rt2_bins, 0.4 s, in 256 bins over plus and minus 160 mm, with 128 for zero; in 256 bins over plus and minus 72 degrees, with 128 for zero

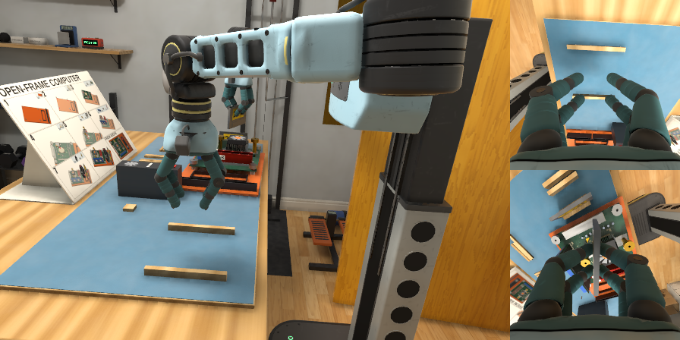R 377 -280 173, 0 -1 -100, -90 45 -1, 0, tips 18 -7 130, 19 9 130, -19 9 131, -19 -7 131. L 402 320 142, 0 0 -100, 100 4 0, 31, tips 19 24 131, 19 -23 131, -19 -24 131, -19 24 131. Base. Camera 291 857 396, 1 -94 -35, -100 -4 6

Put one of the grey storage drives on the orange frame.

0 122 177 128 127 128 176 255 128 128 128 128 128 128 128 128 128 128 128 128 128 128 128 128 128 128 184 128 128 128 128 128 128 128 128 128 128 128 128 128 128 128
